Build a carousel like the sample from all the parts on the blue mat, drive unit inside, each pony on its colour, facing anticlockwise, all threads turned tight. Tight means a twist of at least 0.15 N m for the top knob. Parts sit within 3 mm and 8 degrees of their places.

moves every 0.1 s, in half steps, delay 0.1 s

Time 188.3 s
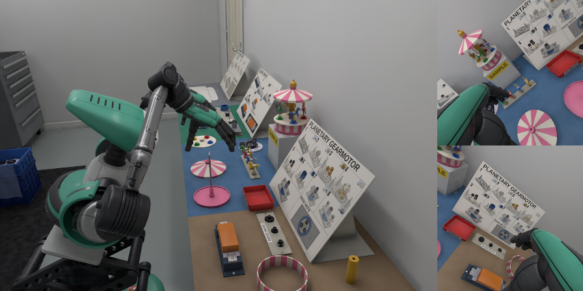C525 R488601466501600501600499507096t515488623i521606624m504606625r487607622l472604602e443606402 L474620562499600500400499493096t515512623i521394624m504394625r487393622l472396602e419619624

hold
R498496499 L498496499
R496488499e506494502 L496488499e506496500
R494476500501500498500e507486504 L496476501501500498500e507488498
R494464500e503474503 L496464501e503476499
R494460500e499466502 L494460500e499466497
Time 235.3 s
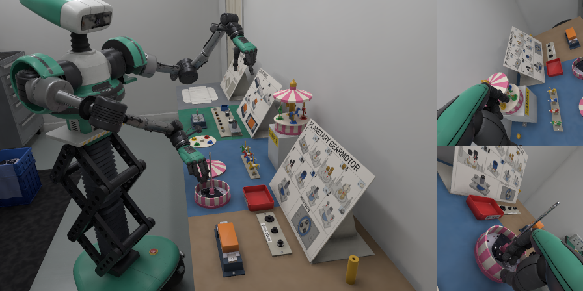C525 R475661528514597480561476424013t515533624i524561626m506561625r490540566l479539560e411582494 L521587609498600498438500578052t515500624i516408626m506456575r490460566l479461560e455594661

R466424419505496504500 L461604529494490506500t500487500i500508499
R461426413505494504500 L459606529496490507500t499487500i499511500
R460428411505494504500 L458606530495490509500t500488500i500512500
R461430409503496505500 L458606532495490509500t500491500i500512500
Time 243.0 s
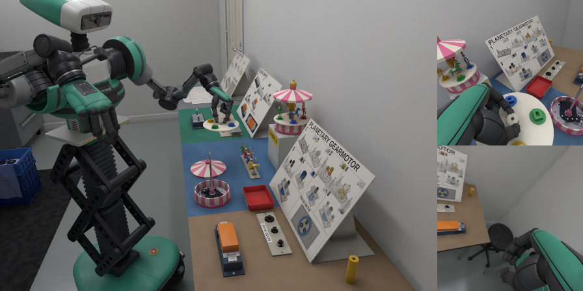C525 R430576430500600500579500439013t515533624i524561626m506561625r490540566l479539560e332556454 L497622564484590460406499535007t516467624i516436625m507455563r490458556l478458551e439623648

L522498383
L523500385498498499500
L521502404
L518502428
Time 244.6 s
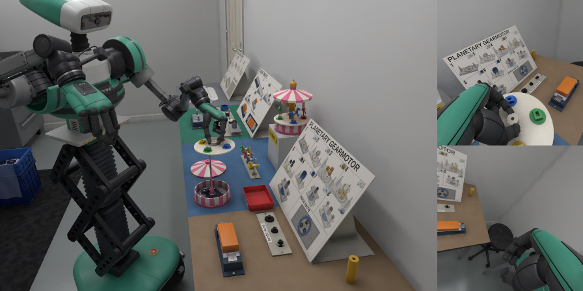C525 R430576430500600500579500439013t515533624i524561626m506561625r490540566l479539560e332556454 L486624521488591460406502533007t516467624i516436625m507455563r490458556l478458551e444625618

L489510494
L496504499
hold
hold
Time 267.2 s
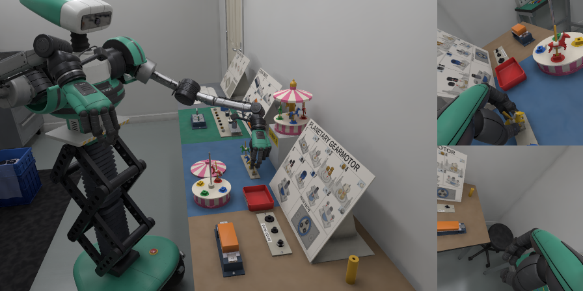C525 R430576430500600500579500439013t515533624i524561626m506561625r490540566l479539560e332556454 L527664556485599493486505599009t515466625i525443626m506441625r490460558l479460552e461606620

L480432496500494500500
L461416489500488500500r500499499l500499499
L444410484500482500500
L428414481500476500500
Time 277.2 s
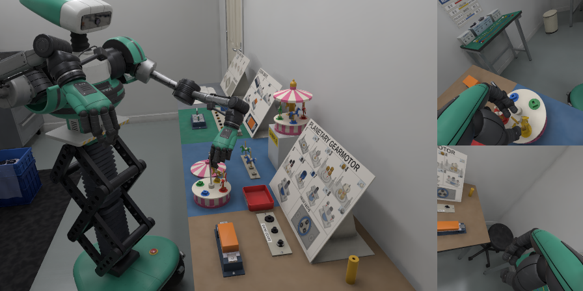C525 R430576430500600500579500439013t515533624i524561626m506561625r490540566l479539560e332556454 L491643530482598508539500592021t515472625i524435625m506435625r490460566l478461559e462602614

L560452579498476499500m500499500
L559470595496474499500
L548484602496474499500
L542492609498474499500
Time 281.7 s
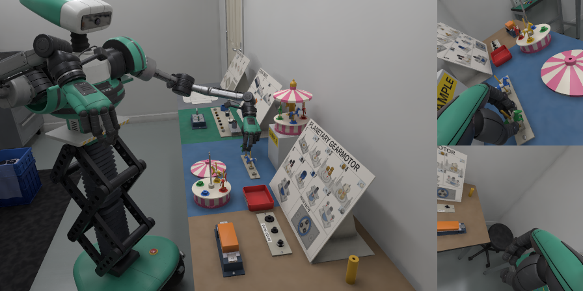C525 R430576430500600500579500439013t515533624i524561626m506561625r490540566l479539560e332556454 L522664594485599493486505599009t515464624i524440625m506440625r490460559l479460553e453606654

L475448460500486500500
L460452436500474500500r499499499e482488541
L444456420498470499500
L435460415498470499500
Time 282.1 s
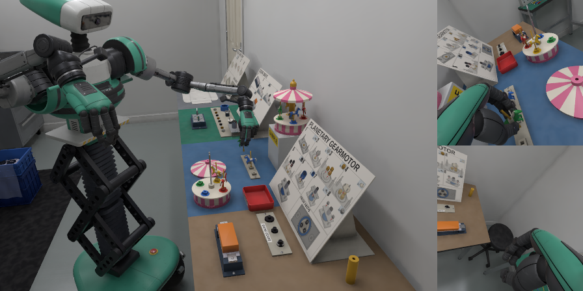C525 R430576430500600500579500439013t515533624i524561626m506561625r490540566l479539560e332556454 L516654585487599492473504596009t515464624i524440625m506440625r490459557l478459552e450604661

L430464418498472499500r500499499l500499499
L425470420499476502500
L422472424499478502500
L420472423497478501500
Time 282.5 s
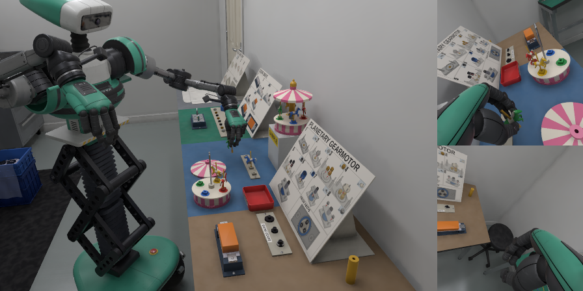C525 R430576430500600500579500439013t515533624i524561626m506561625r490540566l479539560e332556454 L501648568489599490456504590009t515464624i524440625m506440625r490458556l478458551e448604663

L422476424497478501500
L426478425497476501500
L432486425500476500500
L440494426500474500500
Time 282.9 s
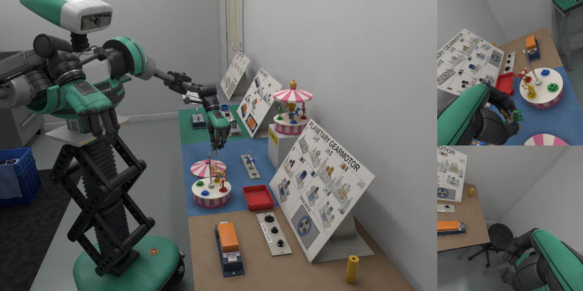C525 R430576430500600500579500439013t515533624i524561626m506561625r490540566l479539560e332556454 L486643552490599487442505582009t515464624i524440625m506440625r490458556l478458551e449609657

L450502427500472500500
L460510430500468500500
L468520431500466500500
L476530431500464500500
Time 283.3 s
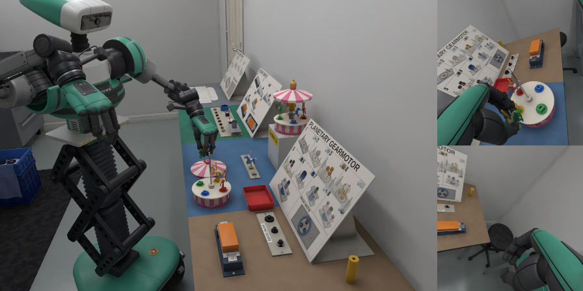C525 R430576430500600500579500439013t515533624i524561626m506561625r490540566l479539560e332556454 L476644537493599486427505568009t515464624i524440625m506440625r490458556l478458551e448619641

L484532440500468500500
L490528453498474499500
L495520471498482499500
hold
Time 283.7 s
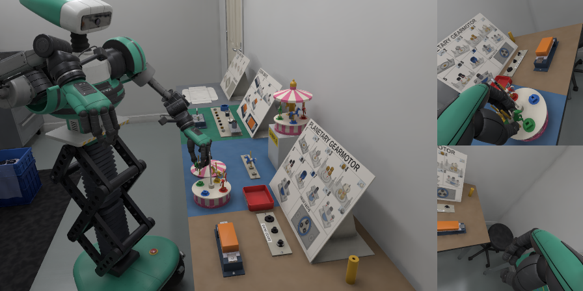C525 R430576430500600500579500439013t515533624i524561626m506561625r490540566l479539560e332556454 L473650526496599484414505551009t515464624i524440625m506440625r490458556l478458551e445625629

L501502498
hold
hold
hold
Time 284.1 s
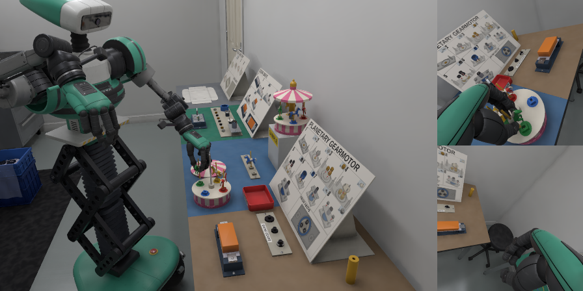C525 R430576430500600500579500439013t515533624i524561626m506561625r490540566l479539560e332556454 L473651525496599484413505549009t515464624i524440625m506440625r490458556l478458551e444625628

L500502500500498500500
L500506500500496500500
L498506499
L499506497498498499500
L501506498497496501500
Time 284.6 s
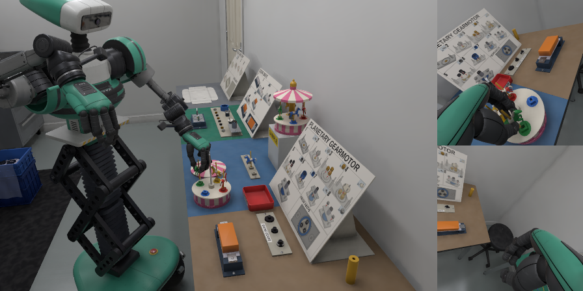C525 R430576430500600500579500439013t515533624i524561626m506561625r490540566l479539560e332556454 L473652525497599483412505548009t515464624i524440625m506440625r490458556l478458551e444625628

L500506500497496501500
L500504500
L498504499498498499500
L501506498498496499500
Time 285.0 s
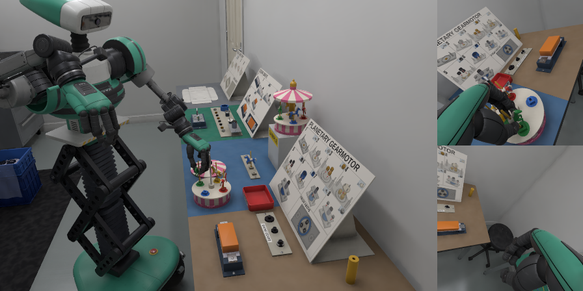C525 R430576430500600500579500439013t515533624i524561626m506561625r490540566l479539560e332556454 L473653524497598482411505546009t515464624i524440625m506440625r490458556l478458551e443626628

L501508498
L500508500
L500510500m500508497r500499500
L500510500
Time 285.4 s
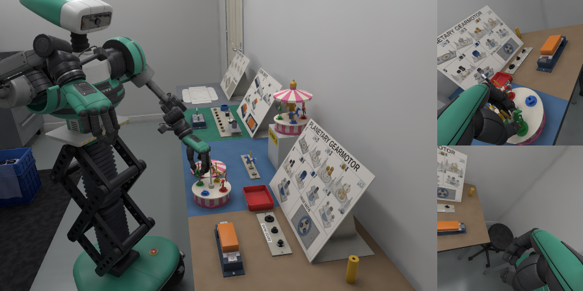C525 R430576430500600500579500439013t515533624i524561626m506561625r490540566l479539560e332556454 L473655524497598481411506544009t515464624i524440625m506440625r490457556l478458551e442627628

L500510500
L499510502
L499508502
L500504500
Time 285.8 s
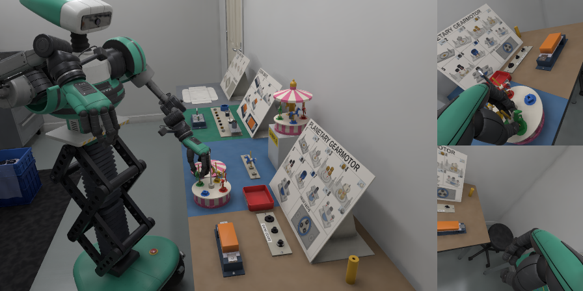C525 R430576430500600500579500439013t515533624i524561626m506561625r490540566l479539560e332556454 L473657524497598481411506544009t515464624i524440625m506440625r490457556l478458551e441627628

hold
hold
hold
L503498503499510502500
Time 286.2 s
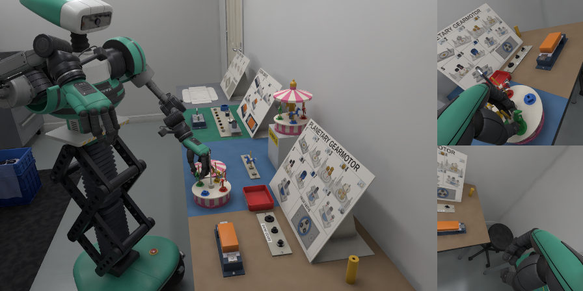C525 R430576430500600500579500439013t515533624i524561626m506561625r490540566l479539560e332556454 L473657524497598481411506544009t515464624i524440625m506440625r490457556l478458551e441627628

L504498506499520502500
L507498511501528503500e520478528
L509500511501532503500
L511500512499536502500
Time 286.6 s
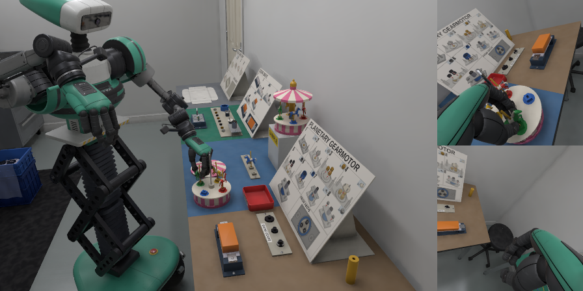C525 R430576430500600500579500439013t515533624i524561626m506561625r490540566l479539560e332556454 L474657526492598483420504560009t515464624i524440625m506440625r490457556l478458551e445623633

L511500512499536502500
L511498510500536500500
L511498510500536500500
L512500508500538500500
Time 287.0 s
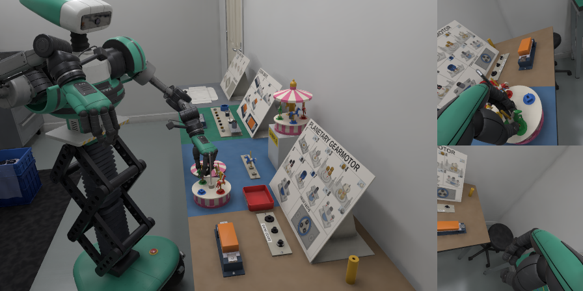C525 R430576430500600500579500439013t515533624i524561626m506561625r490540566l479539560e332556454 L476657528488598485438504578009t515464624i524440625m506440625r490457556l478458551e449619637

L514500509500538500500t502486495m500508496
L514500509500536500500
L515500507500536500500
L515498505500536500500
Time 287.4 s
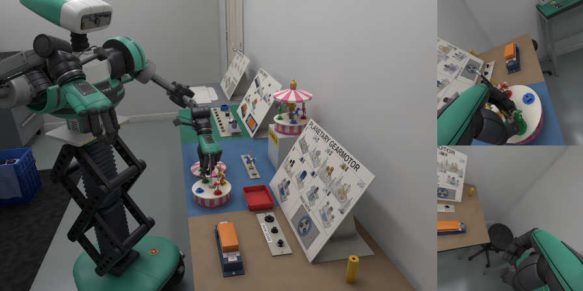C525 R430576430500600500579500439013t515533624i524561626m506561625r490540566l479539560e332556454 L479657530485598489460504592009t515464624i524440625m507441625r490457556l478458551e452614638

L515500505500536500500
L514500502500536500500
L514500502500536500500
L515498501500536500500
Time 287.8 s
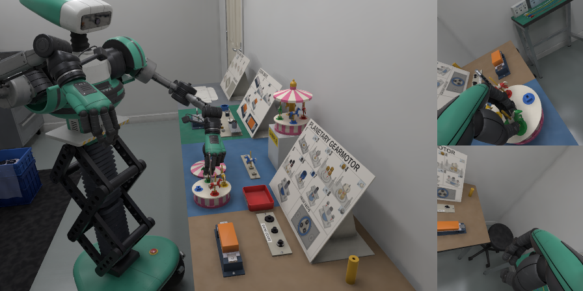C525 R430576430500600500579500439013t515533624i524561626m506561625r490540566l479539560e332556454 L482657531482598493485504599009t515464624i524440625m507441625r490457556l478458551e455612635

L516498501500536500500
L515500499500538500500
L515500499500538500500
L516500497500536500500
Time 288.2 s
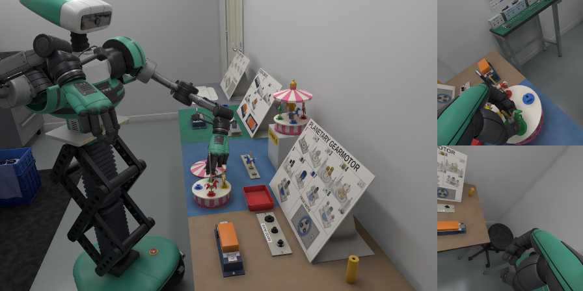C525 R430576430500600500579500439013t515533624i524561626m506561625r490540566l479539560e332556454 L485657531481598498511505599009t515464624i524440625m507441625r490457556l478458551e458610627

L514498496502536501500
L515498494502536501500
L513498494500536500500
L510500495500530500500
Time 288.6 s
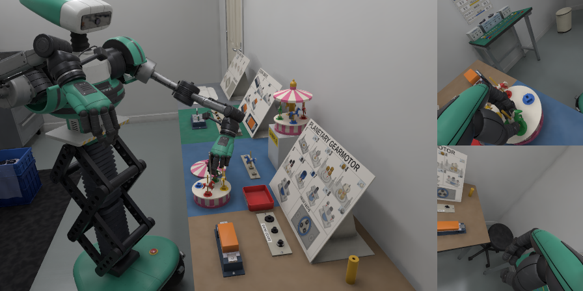C525 R430576430500600500579500439013t515533624i524561626m506561625r490540566l479539560e332556454 L488657530480598503536504593009t515464624i524440625m507441625r490457556l478458551e460606616

L508500496500522500500
L503500497500512500500
hold
hold
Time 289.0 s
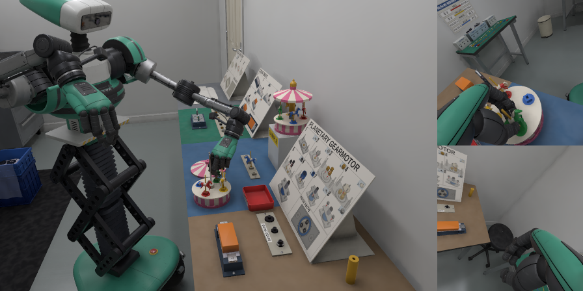C525 R430576430500600500579500439013t515533624i524561626m506561625r490540566l479539560e332556454 L489657529481598505546505589009t516464624i524440625m507441625r490457556l478458551e460604611

L500498500t501489497i499505499m499505498
Lt500496499i500502499m500502499
Lt500501500i500499500m500499500
Lt500501500
Lt500502500i500498500m500498500
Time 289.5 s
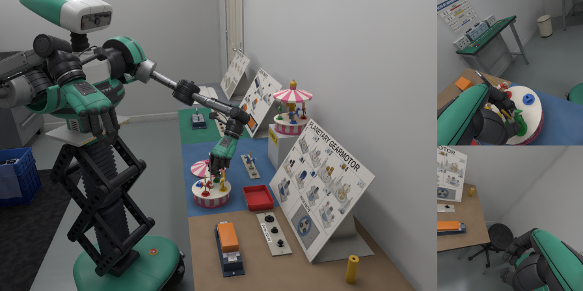C525 R430576430500600500579500439013t515533624i524561626m506561625r490540566l479539560e332556454 L489657529481598505546504589011t516466625i524439625m507440625r490457556l478458551e460604611

Lt500502500i500498500m500497500
Lt500504500i500496500m500495500
Lt500503500i500498500
Lm500496500
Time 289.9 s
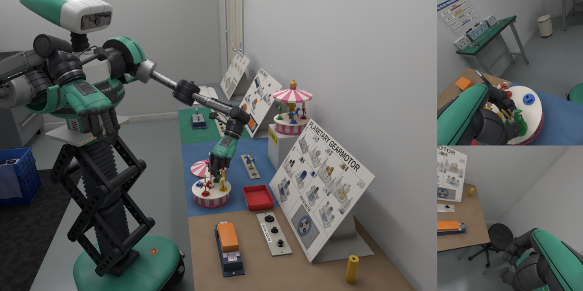C525 R430576430500600500579500439013t515533624i524561626m506561625r490540566l479539560e332556454 L489657529481598505546505589018t515469625i524436625m507436625r490457556l478458551e460604611

Li500501500m501498500
hold
hold
L500476500
L500448500
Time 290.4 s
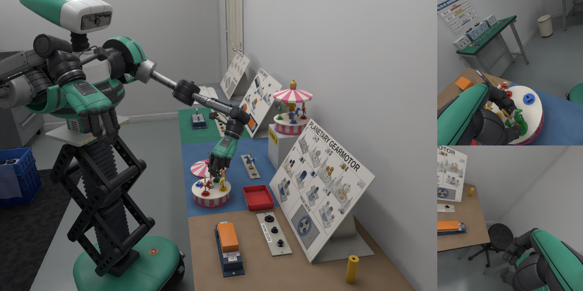C525 R430576430500600500579500439013t515533624i524561626m506561625r490540566l479539560e332556454 L489656529481598505545504589020t515470625i524436625m507434625r490457556l478458551e461604611

L505422504501498498500
L513414511501492498500t500503500i500498500m499500500r500501502l500501501e520470523
L539422523498480499500r500503503l500501503
L561440537498468499500r500503505l500501504
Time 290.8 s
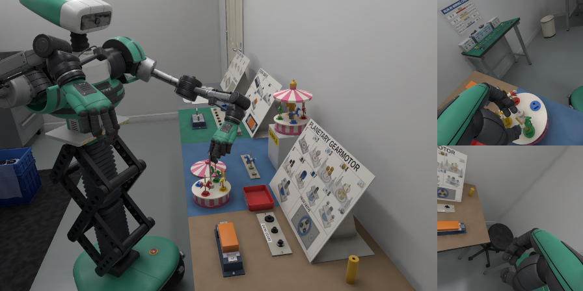C525 R430576430500600500579500439013t515533624i524561626m506561625r490540566l479539560e332556455 L493639531482598503540504592023t515472625i524435625m507434625r490458558l478459552e464599616

L569462552498466499500r500501506l501502506
L565478566498470499500
L559498583500476500500r500500502l500500502
L553514593501480498500r500500502l500500502
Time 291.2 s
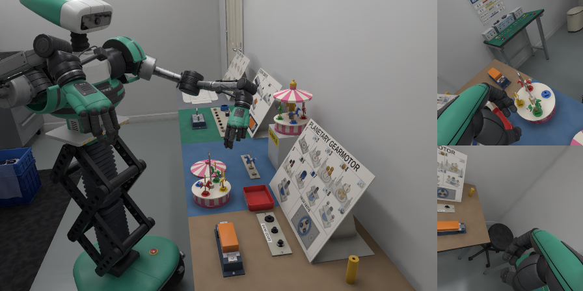C525 R430576430500600500579500439013t515533624i524561626m506561625r490540566l479539560e332556454 L507634544482598499519505598024t515473625i524434625m506434625r490460563l478460558e465597627

L551528595501480498500r500500502
L553538587499478497500r500500502
L558548574501474498500e492502537
L560552560501470498500
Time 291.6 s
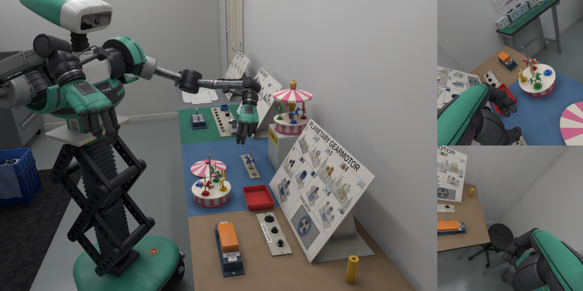C525 R430576430500600500579500439013t515533624i524561626m506561625r490540566l479539560e332556455 L518642562484599496503505600024t515473625i524434625m506434625r490460566l478460559e463599637

L553546543501472498500
L541538528499476497500
L523522514501486498500
L507508504
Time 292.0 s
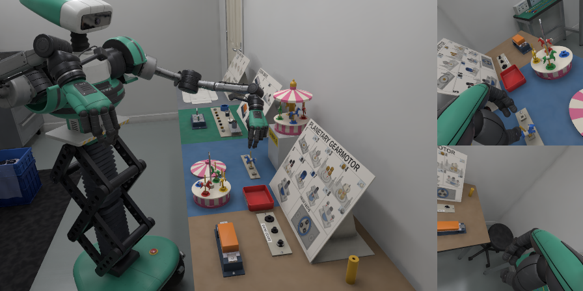C525 R430576430500600500579500439013t515533624i524561626m506561625r490540566l479539560e332556454 L526650568485599493487505599024t515473625i524434625m506434625r490460566l478460559e462600639

hold
hold
L496522501
L492546504
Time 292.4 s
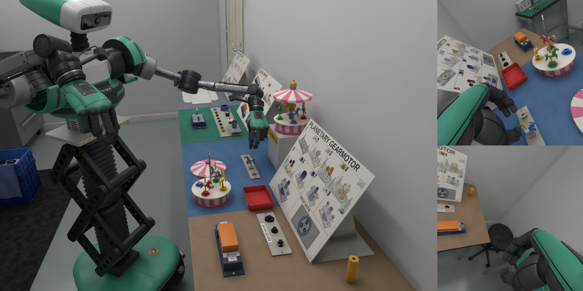C525 R430576430500600500579500439013t515533624i524561626m506561625r490540566l479539560e332556455 L526651568486599493487505599024t515473625i524434625m506434625r490460566l478460559e462600639

L492564504500498500500
L497564501
L498556499
L501540498
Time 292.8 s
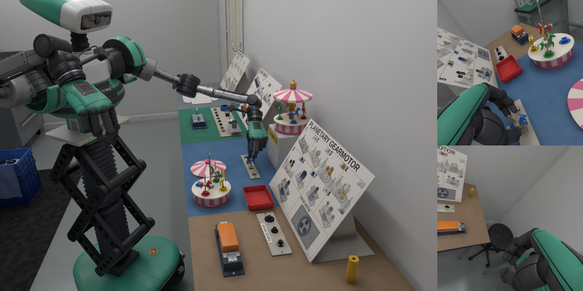C525 R430576430500600500579500439013t515533624i524561626m506561625r490540566l479539560e332556455 L525664569485599493486505599024t515473625i524434625m506434625r490460566l478460559e460604636

L501522498
hold
hold
hold
Lt500494500i500505500m500504500
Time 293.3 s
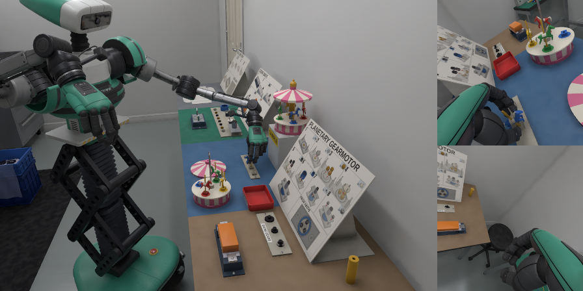C525 R430576430500600500579500439013t515533624i524561626m506561625r490540566l479539560e332556455 L525667569486599493486505599024t515473625i524434625m506434625r490460566l478460559e460605635

hold
Lt500494500i500505500m500504500
Lt500495500i500505500m500505500
Lt500495500i500505500
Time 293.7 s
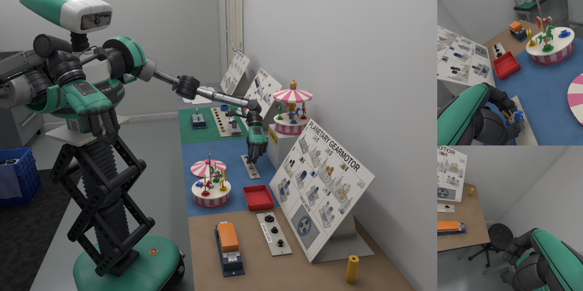C525 R430576430500600500579500439013t515533624i524561626m506561625r490540566l479539560e332556455 L525667569486599493486505599012t515467625i524440626m506439625r490460566l478460559e460605635

Lt500499500i499500500m500505500
Lt500494498i499502499m500501499
Lt501488496i499505498m499503498r500500498l501500498
Lt501483494i499507497m499505497r500500497
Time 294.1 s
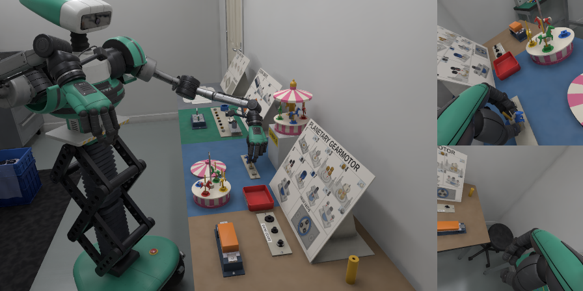C525 R430576430500600500579500439013t515533624i524561626m506561625r490540566l479539560e332556455 L525667569486599493486505599010t515465625i524441625m506440625r490460565l479460559e460605635

Lt501485495l501500497
Li498508497m500507497r500500497
Li498508498r500500497l500500498
Ll500500498
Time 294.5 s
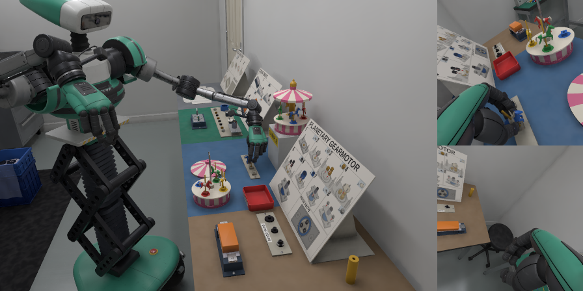C525 R430576430500600500579500439013t515533624i524561626m506561625r490540566l479539560e332556455 L525667569486599493486505599009t515464624i524441625m506440625r490460561l479460556e460605635

Lr500500497l500500498
hold
L499492502r500499497l500499498
L499478502
L494460500
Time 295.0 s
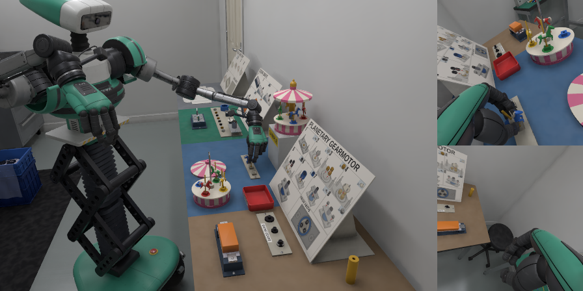C525 R430576430500600500579500439013t515533624i524561626m506561625r490540566l479539560e332556455 L525666569486599493486505599009t515465624i523441626m506440625r490459558l479460553e460605636

L482444498500496500500r499499499l500499498
L460432493500492500500e489488566
L436424489500488500500e481482582
L418422486499484502500r500499499
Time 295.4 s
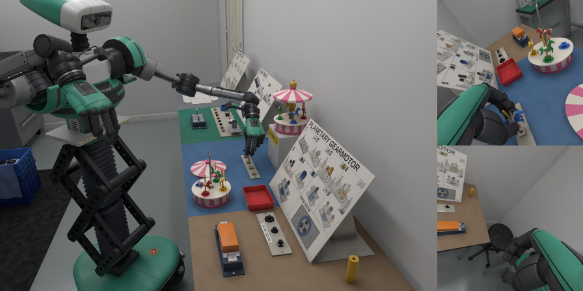C525 R430576430500600500579500439013t515533624i524561626m506561625r490540566l479539560e332556454 L520654568487599493482505598009t515465624i523441626m506440625r490458557l478458551e458602648

L413420484497482501500
L411426477497482501500
R500500500 L411434469499480502500
L411444458499476502500
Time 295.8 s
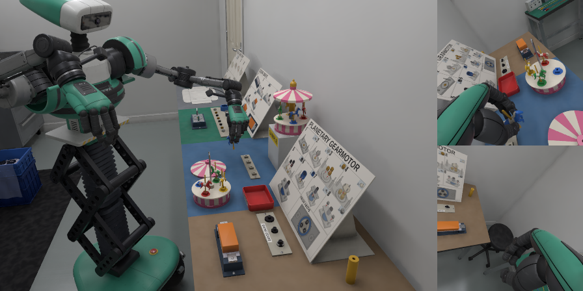C525 R430576430500600500579500439013t515533624i524561626m506561625r490540566l479539560e332556454 L502638564488599491470505595009t515465624i523441626m506440625r490458556l478458551e454597660

L412454448499472502500
L414468440499470502500
L421482434499468502500
L433500434499466502500
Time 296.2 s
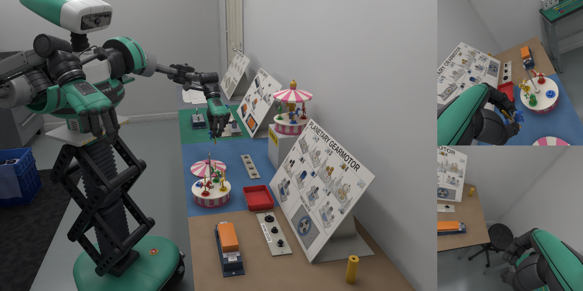C525 R430576430500600500579500439013t515533624i524561626m506561625r490540566l479539560e332556454 L485630553489599489451505587009t515465624i523441626m506440625r490458556l478458551e454598659

L450518433499464502500
L467536434498462499500
L479552436498460499500
L487562439500460500500
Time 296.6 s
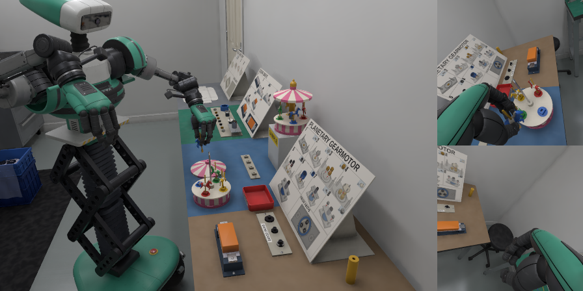C525 R430576430500600500579500439013t515533624i524561626m506561625r490540566l479539560e332556454 L475636537493599485428505569009t515465624i523441626m506440625r490458556l478458551e455608645

L491568438500460500500
L493562445500462500500
L494552456500470500500e486530441
L497534472500480500500
